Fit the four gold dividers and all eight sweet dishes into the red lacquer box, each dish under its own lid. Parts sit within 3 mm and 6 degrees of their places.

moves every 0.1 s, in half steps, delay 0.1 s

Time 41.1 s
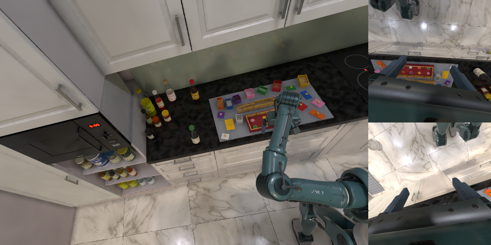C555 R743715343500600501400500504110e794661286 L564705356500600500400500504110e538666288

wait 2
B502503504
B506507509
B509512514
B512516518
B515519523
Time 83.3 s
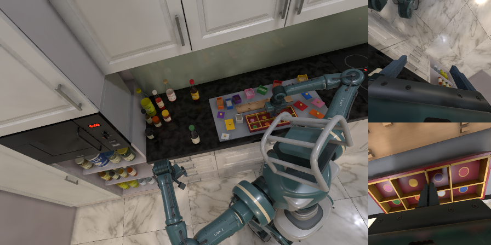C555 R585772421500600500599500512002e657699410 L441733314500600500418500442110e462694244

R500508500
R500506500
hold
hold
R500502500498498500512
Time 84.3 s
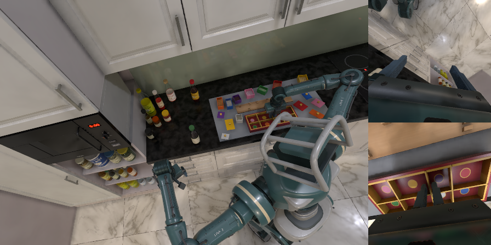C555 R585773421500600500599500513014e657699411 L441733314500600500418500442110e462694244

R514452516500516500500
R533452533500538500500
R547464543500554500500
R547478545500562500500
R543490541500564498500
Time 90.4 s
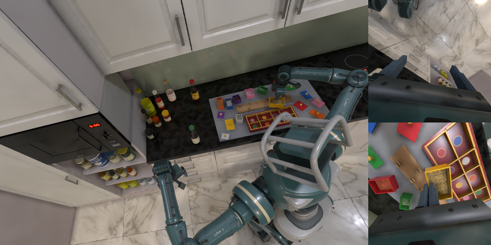C555 R593757441500600501481500402001e660696407 L441733314500600499418500442110e462694244

R414512443498458502500e435472524
R439520460498476502500
R467526477498492502500
R486518490
R496508498
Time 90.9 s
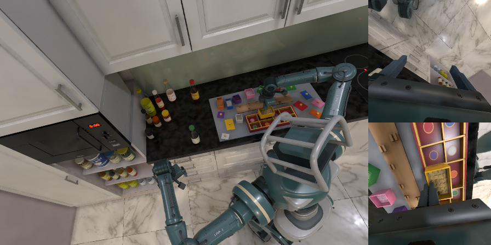C555 R574761429500600500512500401001e646689413 L441733314500600500418500442110e462694244

hold
hold
hold
hold
R498504500
R498508500
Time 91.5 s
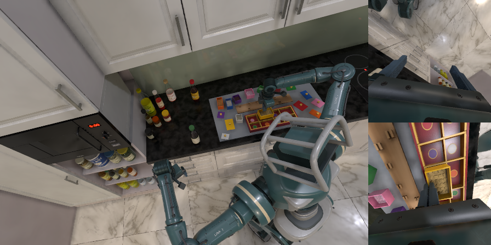C555 R574762429499600500512500401001e645690413 L441733314500600500418500442110e462694244

R498510500
R500508498
R500508498
R500508500
R500510500
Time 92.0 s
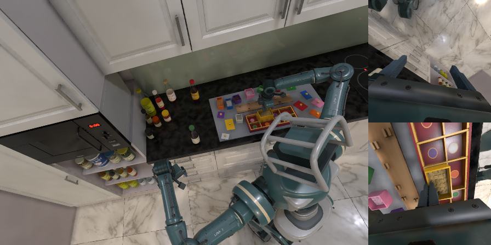C555 R573765429499600500512500401001e645690414 L441733314500600500418500442110e462694244

R500510500
R500508500
R500508500
R500508500
R500510500
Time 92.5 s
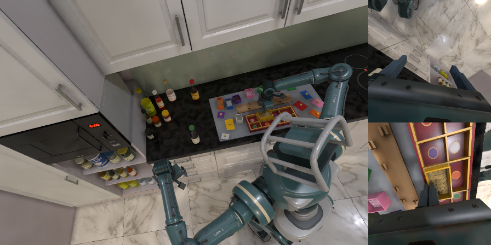C555 R573768429499600500512500401001e644691414 L441733314500600500418500442110e462694244

R500508500
R500506500
hold
hold
R500502500500500500512
hold
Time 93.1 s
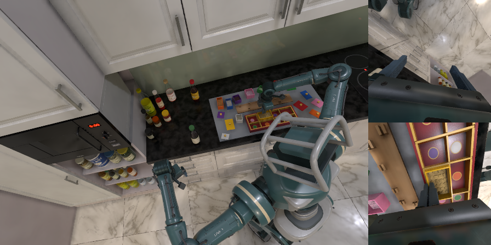C555 R573769429499600500512500401001e644691415 L441733314500600500418500442110e462694244

hold
hold
R500488500
R500468502
R503458526500512500500
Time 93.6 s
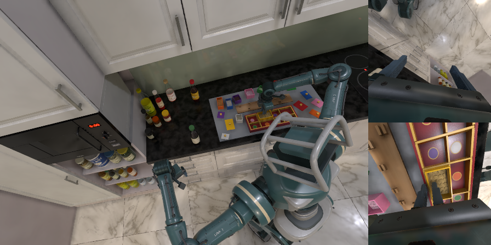C555 R573769429500600500512500401013e644691414 L441733314500600500418500442110e462694244

R508464562500532500500
R511478590500550500500
R511490600500558500500
R513496606500560500500
R513500604500560500500
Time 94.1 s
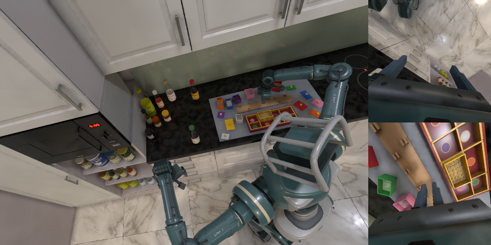C555 R576761446499600500480500402013e642689414 L441733314500600500418500442110e462694244

R513504602502558498500
R511508596502554498500
R508516574502540500500
R505524546502520502500
R503522522
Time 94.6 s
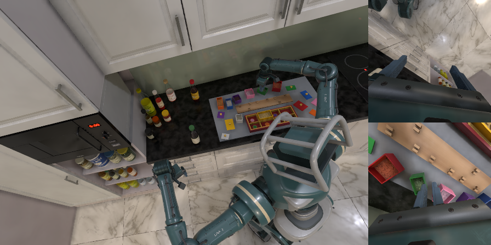C555 R579762471499600500436500423013e632692419 L441733314500600500418500442110e462694244

hold
hold
R500500500
hold
hold
hold
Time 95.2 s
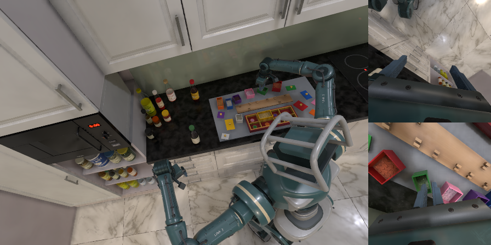C555 R580765473499600501434500425013e631694420 L441733314500600500418500442110e462694244

R500512500
R502524500
R502528500
R502522500500502498486
R500512500
R500504500500500500500
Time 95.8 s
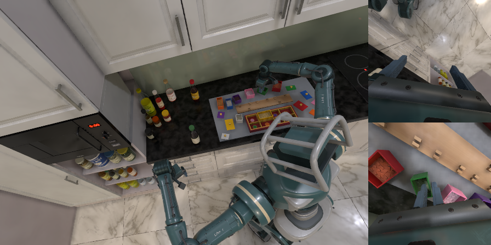C555 R580770473499600501434500425013e631696421 L441733314500600500418500442110e462694244

hold
hold
hold
R500498500
R498478498
R498454496500496500500
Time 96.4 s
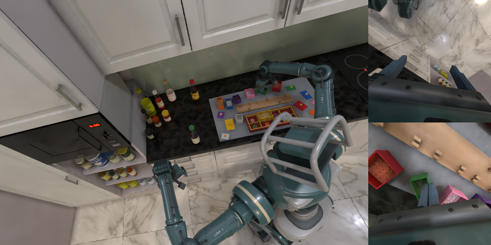C555 R580770473500600501434500425001e631696421 L441733314500600500418500442110e462694244

R493426480500486500500
R487412460500476500500
R478420433500468500500
R473440407500464500500
R469464391500462500500
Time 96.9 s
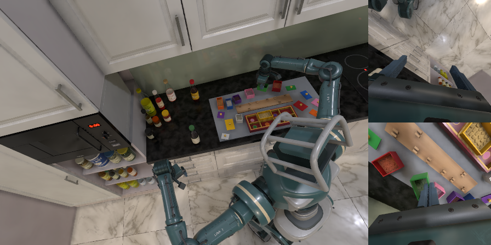C555 R576751462499600501450501413001e634688416 L441733314500600500418500442110e462694244

R467484387498462500500
R465494383498462500500e512488490
R464498381498462500500
R466502381500462500500
R467504385500462500500
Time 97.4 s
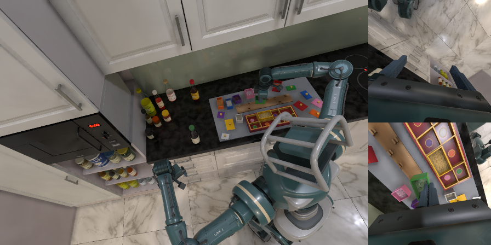C555 R567747432499600501483501402001e639682412 L441733314500600500418500442110e462694244

R465510383498462500500
R465518387498464500500
R473540413498476500500e460496507
R482560441498488500500e467524525
R491560470e475532527
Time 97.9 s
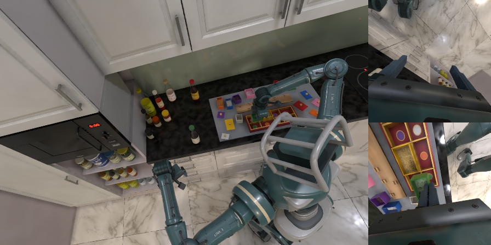C555 R558754405499600501511501401001e631677411 L441733314500600500418500442110e462694244

R498546490
R500524498
R500510500
hold
hold
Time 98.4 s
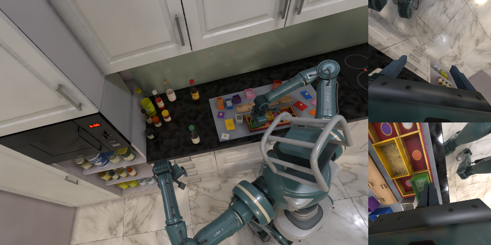C555 R557762403499600500512500401001e627682415 L441733314500600500418500442110e462694244

hold
R498500500
R496504500
R498508498
R500510498
R500510500
R500510500
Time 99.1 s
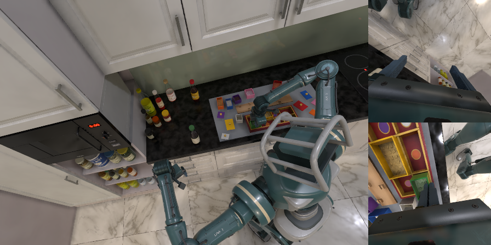C555 R557764403499600500512500401001e626682415 L441733314500600500418500442110e462694244

R500512500
R500512500
R500510500
R500510500
R500510500
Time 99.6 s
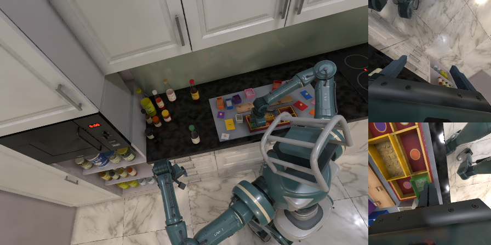C555 R557767403499600500512500401001e625683416 L441733314500600500418500442110e462694244

R500510500
R500508500
hold
hold
R500500500500500500512
